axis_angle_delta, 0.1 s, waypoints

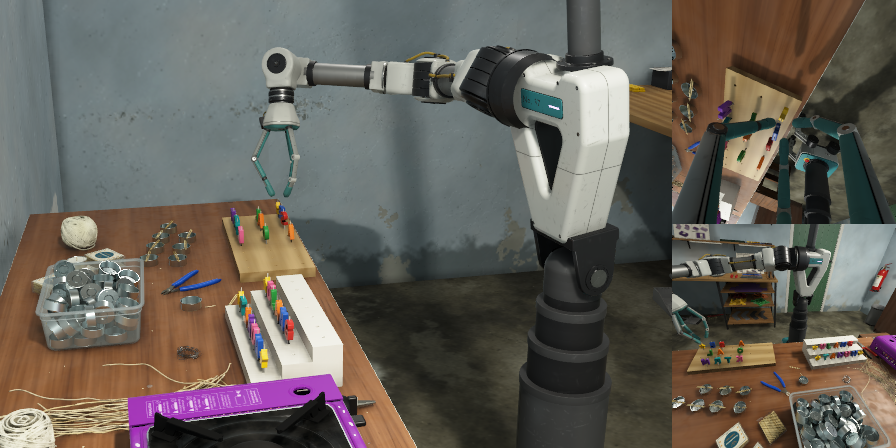R 330 -673 82, 12 32 -94, -96 27 -3, 30, tips 0 -21 200, 18 11 199, -18 11 200. Base. Camera 894 1190 647, -33 -89 -31, -94 35 0

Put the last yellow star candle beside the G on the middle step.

position: 0.2 -0.1 -2.0; rotation: 0.01 0.01 1.00 5.0; gripper: 2.2; thumb: 0.0 0.5 0.0; index: -0.4 -0.3 0.0; middle: 0.4 -0.3 0.0
base: 0.0 0.1 0.0
